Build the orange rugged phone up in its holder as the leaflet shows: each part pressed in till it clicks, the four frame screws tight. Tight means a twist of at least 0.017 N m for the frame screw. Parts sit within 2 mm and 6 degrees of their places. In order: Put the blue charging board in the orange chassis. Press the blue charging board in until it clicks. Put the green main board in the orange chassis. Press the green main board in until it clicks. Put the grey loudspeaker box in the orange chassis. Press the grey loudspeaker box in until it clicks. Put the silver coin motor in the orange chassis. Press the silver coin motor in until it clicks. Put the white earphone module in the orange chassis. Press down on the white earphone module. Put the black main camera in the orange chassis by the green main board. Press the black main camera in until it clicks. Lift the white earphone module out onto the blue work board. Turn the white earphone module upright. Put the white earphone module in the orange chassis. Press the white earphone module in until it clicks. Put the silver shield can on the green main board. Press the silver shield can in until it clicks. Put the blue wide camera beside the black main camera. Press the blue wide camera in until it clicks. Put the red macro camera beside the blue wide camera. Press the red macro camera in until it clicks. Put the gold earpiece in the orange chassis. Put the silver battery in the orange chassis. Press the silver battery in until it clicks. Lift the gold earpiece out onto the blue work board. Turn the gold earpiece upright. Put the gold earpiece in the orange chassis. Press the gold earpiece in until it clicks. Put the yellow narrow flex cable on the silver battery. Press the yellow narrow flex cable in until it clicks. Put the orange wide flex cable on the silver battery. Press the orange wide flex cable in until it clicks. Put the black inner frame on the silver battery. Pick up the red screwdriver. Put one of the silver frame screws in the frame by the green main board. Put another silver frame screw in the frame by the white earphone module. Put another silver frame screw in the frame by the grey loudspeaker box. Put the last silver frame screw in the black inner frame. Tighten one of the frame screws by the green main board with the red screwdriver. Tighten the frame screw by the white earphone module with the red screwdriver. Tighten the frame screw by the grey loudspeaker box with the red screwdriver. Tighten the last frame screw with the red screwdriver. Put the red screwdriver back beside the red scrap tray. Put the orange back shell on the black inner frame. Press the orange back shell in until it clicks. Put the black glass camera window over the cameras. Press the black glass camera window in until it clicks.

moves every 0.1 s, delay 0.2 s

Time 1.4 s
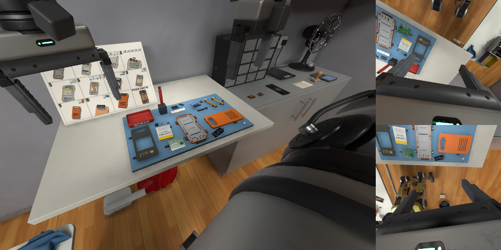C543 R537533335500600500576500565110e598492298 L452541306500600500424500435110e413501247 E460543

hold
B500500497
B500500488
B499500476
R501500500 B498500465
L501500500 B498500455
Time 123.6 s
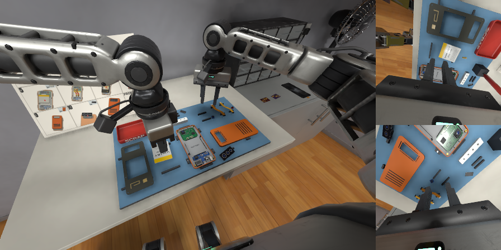C547 R518583354501600500403501525035e582537317 L481576301500600501460500591019e415513284 E485547

R460523514501507500500 L453493495
R472518510501505500500 L466498497
R487509506 L482501498
R496503502
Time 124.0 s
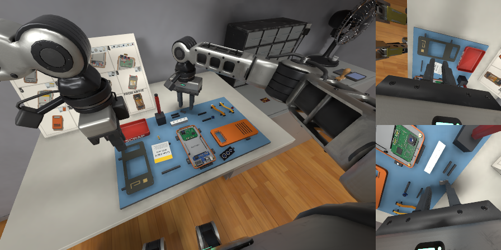C547 R498593360501600500407501537035e561541321 L459571299501600500460500592019e395511268 E485547

hold
hold
hold
hold
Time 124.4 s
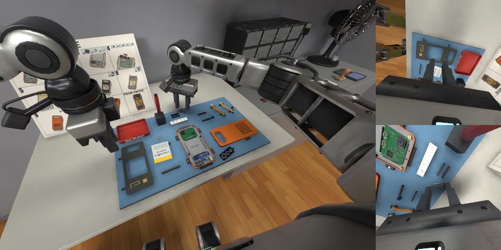C547 R496595361500600500408500538035e556542321 L456572298500600500460500592019e392512265 E485547

R501500501
hold
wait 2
R500505500
R500510501
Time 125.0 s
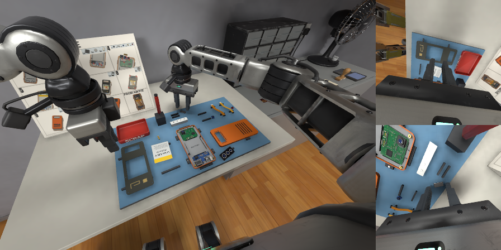C547 R496595361500600500408500538035e556542321 L456572298500600500460500591019e392512265 E485547

R500513501
R500512500
R500508500
R500504500
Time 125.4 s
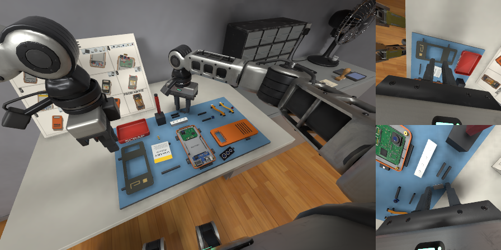C547 R496599362500600500408500538035e556544321 L456572298500600500460500592019e392512265 E485547

hold
hold
R500500500500500500496
hold
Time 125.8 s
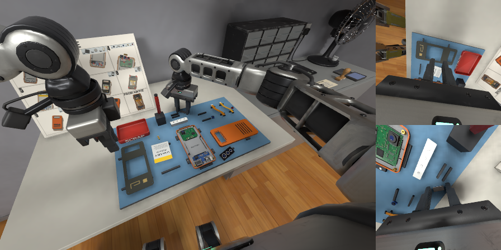C547 R496601361500600500408500538035e556545321 L456572298500600500460500592019e392512265 E485547

R500500500500500500495
hold
R500500500500500500496
hold
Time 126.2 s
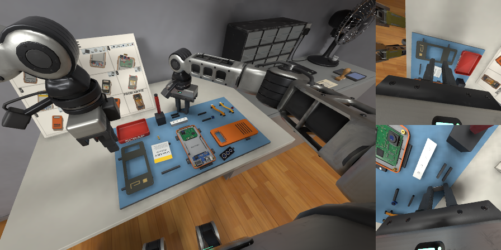C547 R496601361500600500407500538025e556545321 L456572298500600500460500592019e392512265 E485547

R500500500500500500495
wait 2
R500492500
R500485498500499500500
R502482489500493500500
R504484477499485500500e518492500
R506487463499475500500e524494499
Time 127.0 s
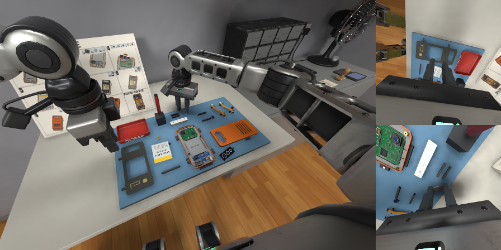C547 R496597361500600500407500537025e556544321 L456572298500600500460500592019e392512265 E485547

R507492452499466500500e527498497
R507498449500462500500
R507503451499464500500
R506508460499473500500
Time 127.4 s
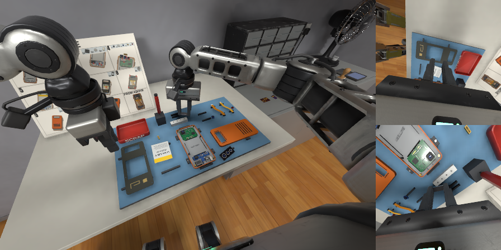C547 R498592346500600501400500502025e566541321 L456571298500600500460500592019e392512265 E485547

R504510472499482499500
R502507485499491499500
hold
hold
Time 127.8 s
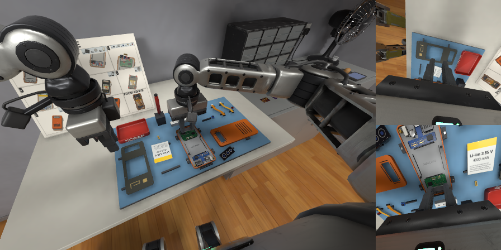C547 R501594329500600500408500461025e572543319 L456571298500600500460500592019e392512265 E485547

hold
R500506500
R500511500
R500511500
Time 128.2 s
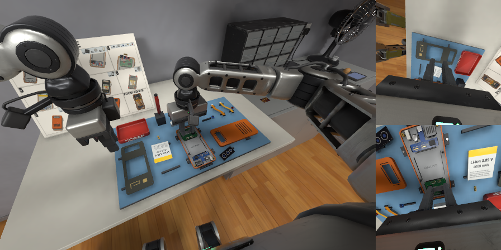C547 R501595328500600500409500459025e573544319 L456571298500600500460500591019e392512265 E485547

R500506500
R500503500
R500502500500500500510
R500501500500500500506
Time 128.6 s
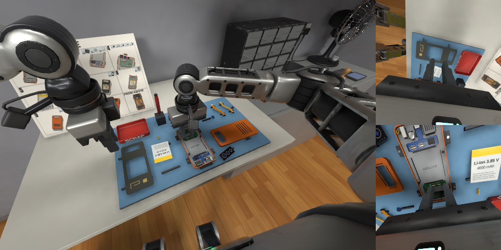C547 R501599328500600500409500459025e573546319 L456571298500600500460500592019e392512265 E485547

R500499500
R500494500
R500490500
R501492500
